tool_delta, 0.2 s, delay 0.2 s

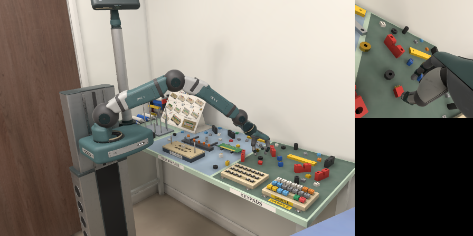R 387 595 1246, 2 100 2, 100 -2 10, 20, tips 15 22 124, 15 72 125, 7 43 74. Base. Camera 1518, -2 30 96, 100 6 0

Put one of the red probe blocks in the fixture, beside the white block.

R499499512491529537501t500500500i500500500m500500500 B500500500
